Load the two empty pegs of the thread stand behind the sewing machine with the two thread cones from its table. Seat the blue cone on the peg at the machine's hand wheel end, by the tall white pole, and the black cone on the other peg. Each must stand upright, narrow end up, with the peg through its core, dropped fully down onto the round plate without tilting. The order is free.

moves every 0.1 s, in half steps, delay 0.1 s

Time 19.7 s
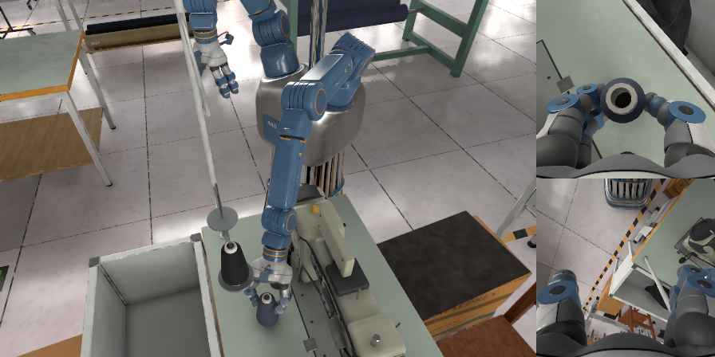C544 R456622474500600500573500432115t500428616i515570617m485570617e464557551 L493716359485577438403500524036t500530615i515471617m484471617e519622447

L506448518500506500500m501515494
L511424531500508500500t500483492i500515494
L514412540500510500500t500482491i500516493m501516493
L514410545500512500500
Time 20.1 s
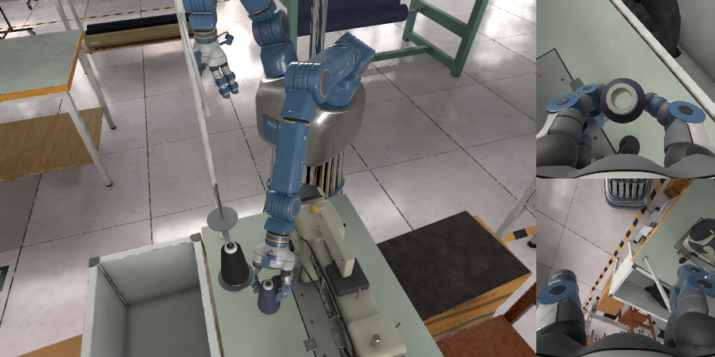C544 R456622474500600500573500432115t500428616i515570617m485570617e464557551 L495702365481576438404500530036t500530615i515472617m484471617e522604449

L510408545500514500500
L504408546500514500500
L501408546500514500500
L496408544502516499500
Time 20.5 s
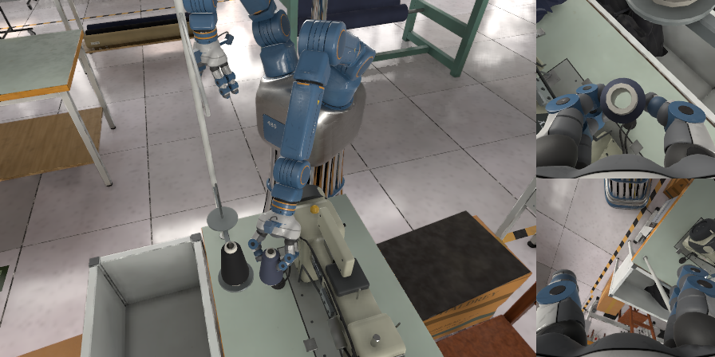C544 R456622474500600500573500432115t500428616i515570617m485570617e464557550 L496682375475576440408500539036t500530615i515472617m484471617e530583456

L491408540502516499500
L484406537501516502500
L480406537500516500500
L477406536500516500500
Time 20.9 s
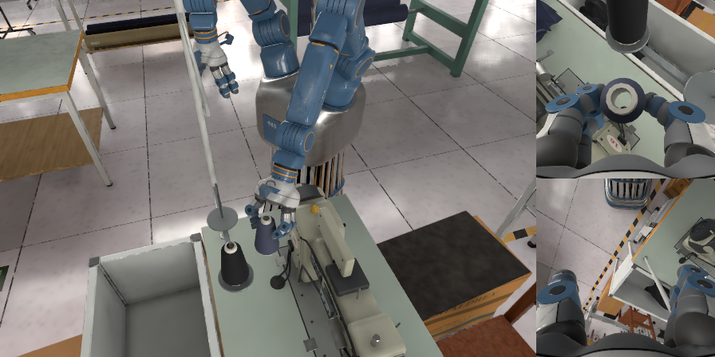C544 R457622474500600500573500432115t500428616i515570617m485570617e464557551 L493662383467576444414500551036t500530615i515472617m484471617e540569465

L477408536500516500500e545458534
L474408536500516500500e549464532
L477410536500514500500
L479410540502514499500
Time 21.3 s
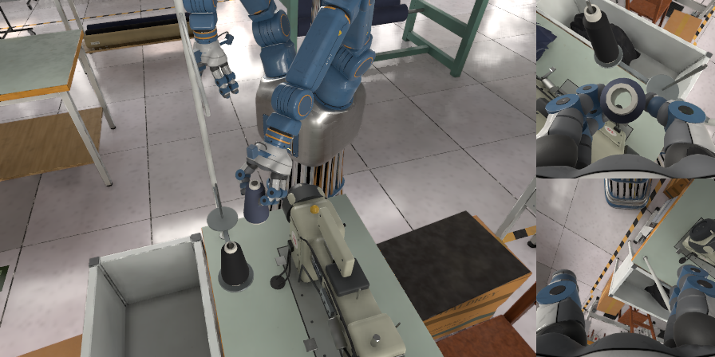C544 R457622474500600500573500432115t500428616i515570617m485570617e464557551 L488642391461576448420500560036t500530615i515472617m484471617e549560473

L478414543502516499500
L483422542501514502500
L490438534501510502500
L494456526500508500500
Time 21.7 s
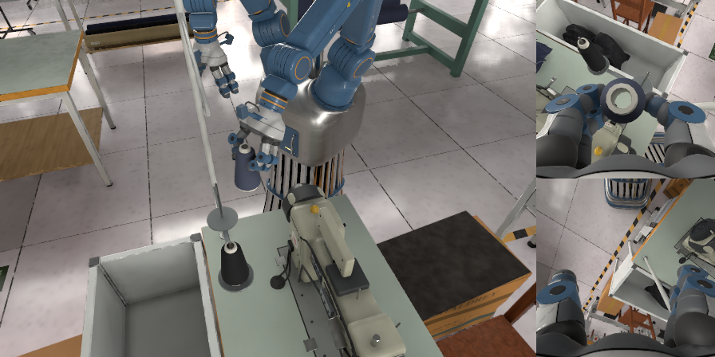C544 R457622474500600500573500432115t500428616i515570617m485570617e464557551 L484625400456577453427500568036t500530615i515472617m484471617e557555479

L496478514
L500494504
hold
hold
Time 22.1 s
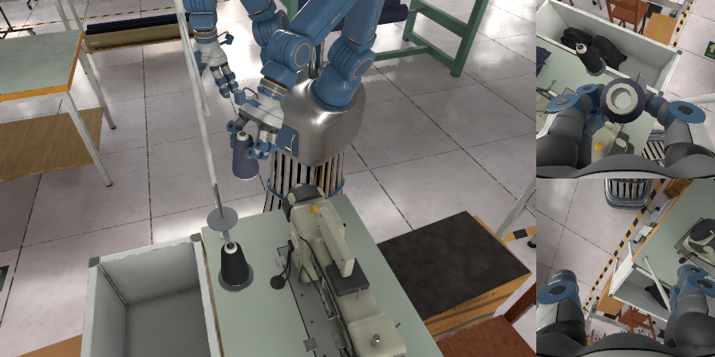C544 R456622474500600500573500432115t500428616i515570617m485570617e464557551 L484622402456577454428500569036t500530615i515472617m484471617e558555481

L481492495
L461486488499502498500
L449488483501502497500
L446492483501502497500
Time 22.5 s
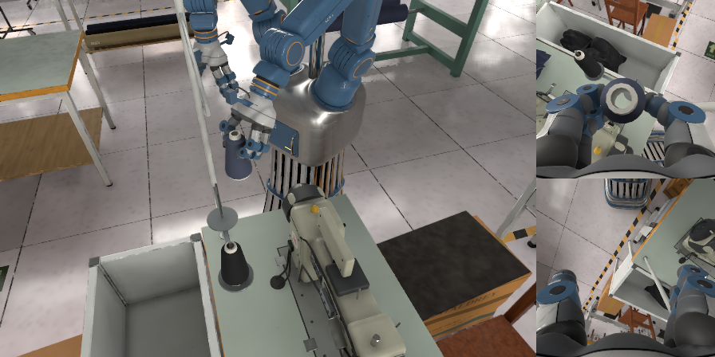C544 R456622474500600500573500432115t500428616i515570617m485570617e464557551 L477620399456577454428501570036t500530615i515472617m484471617e552556478

L452500484
L462508487499502498500
L474518492
L484528496500502500500
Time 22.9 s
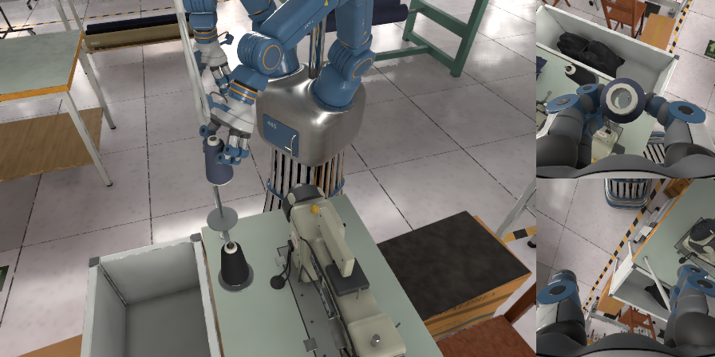C544 R456622474500600500573500432115t500428616i515570617m485570617e464557551 L468622396457578455430502571036t500530615i515472617m484471617e544560474

L494544497
L497558499
L500568500
L501576502
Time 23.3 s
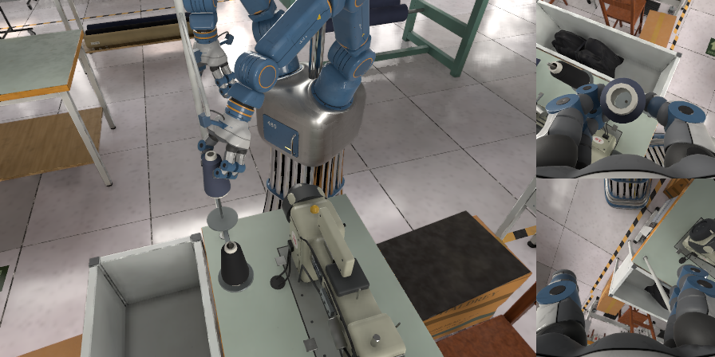C544 R457622474500600500573500432115t500428616i515570617m485570617e464557551 L467635396456578455430502571036t500530615i515472617m484471617e541563471

L503576501m502516494
L503570501
L501560502
L501548502
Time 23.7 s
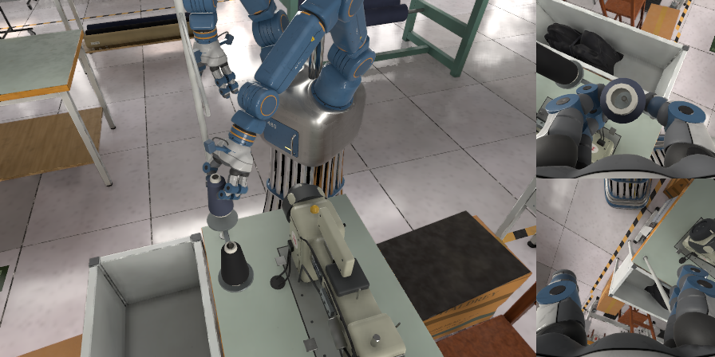C544 R457622474500600500573500432115t500428616i515570617m485570617e464557551 L467651396456578455430502571036t500530615i515472617m485471617e537567468

L501532502
L501520502
L501510502
hold
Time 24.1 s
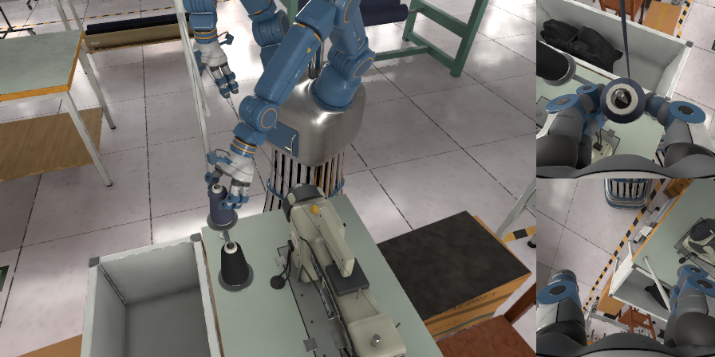C544 R457622474500600500573500432115t500428616i515570617m485570617e464557551 L467656396456578455430502571036t500530615i516472617m485471617e535569466

hold
Lt500490496i500508497m501508497
Lt500501500i500501500m500501500
Li500499500m500499500
Lt500501500i500499500m500499500
Lt500501500i500498500m500498500
Lt500502500i500498500m500497500
Lt500509500i499490500m500491500
L503498501t500515500i499485499m500486499
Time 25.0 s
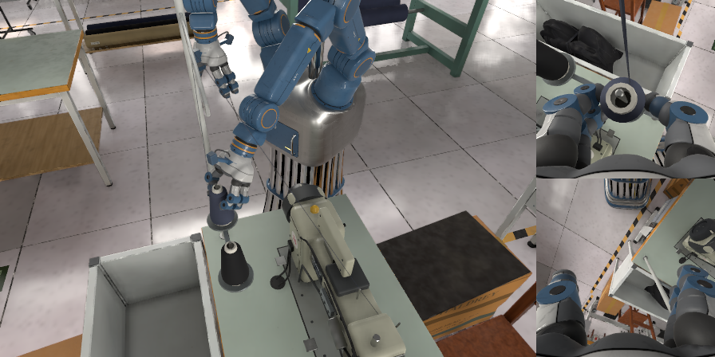C544 R457622474500600500573500432115t500428616i515570617m485570617e464557551 L467656396456578455430501571043t500533616i516468618m485468618e535569466

L510490510499500503500t500518500i499482499m500483499
L522480522t500519500i500482500m500482500
L532466532499500503500t500513500
L539454540499500503500
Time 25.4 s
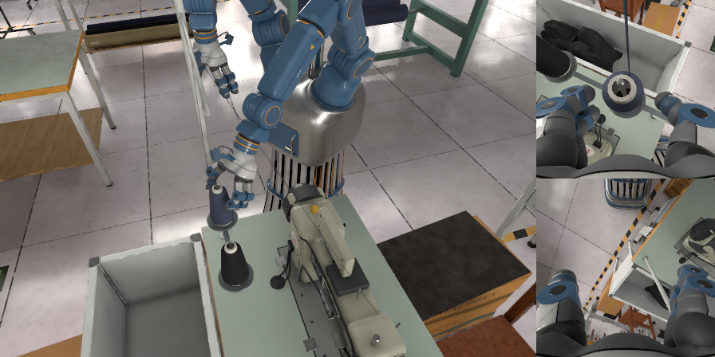C544 R456622474500600500573500432115t500428616i515570617m485570617e464557551 L470653399455577455430501571079t500552616i515450618m485450618e539565470

L539446540
L537444536
L530454529
L521468520
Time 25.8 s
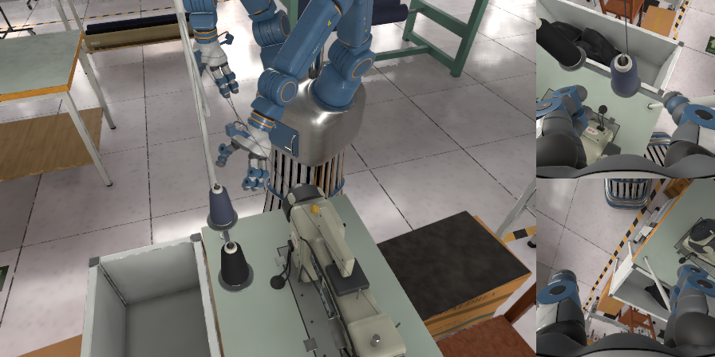C544 R457622474500600500573500432115t500428616i515570617m485570617e464557551 L478642407454576455430500571089t500557616i515445618m485445618e549556479

L509484508
L501494502
hold
hold
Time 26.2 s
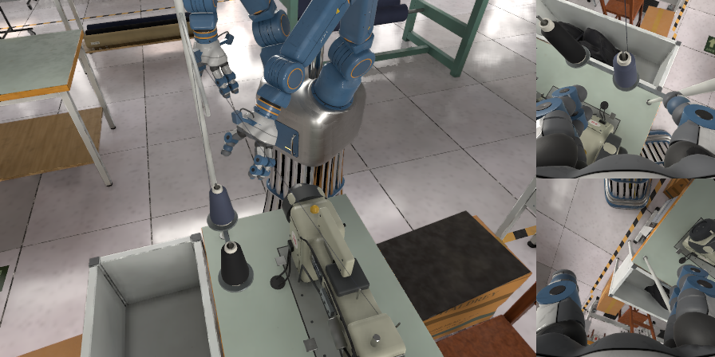C544 R456622474500600500573500432115t500428616i515570617m485570617e464557551 L480638409454577455430500571089t500557616i515445618m485445618e551555480

hold
hold
hold
hold
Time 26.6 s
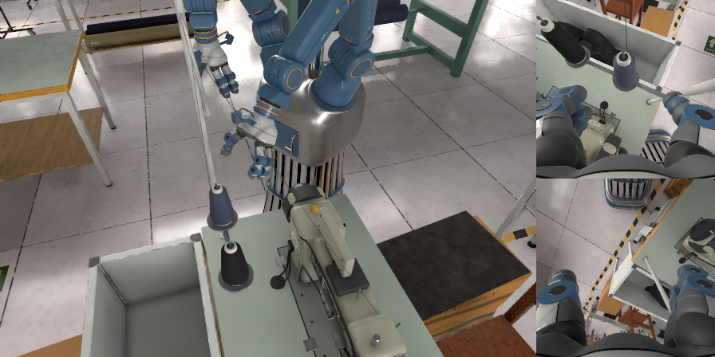C544 R457622474500600500573500432115t500428616i515570617m485570617e464557551 L480638409454577455430500571089t500557616i515445618m485445618e551555480

hold
hold
hold
hold
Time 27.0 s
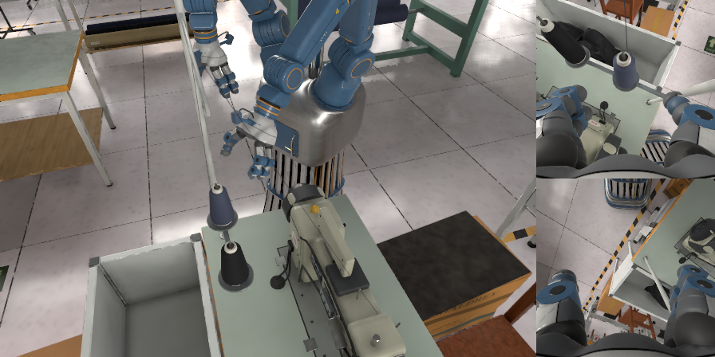C544 R457622474500600500573500432115t500428616i515570617m485570617e464557551 L480639409454577455430500571089t500557616i515445618m485445618e551555480

done
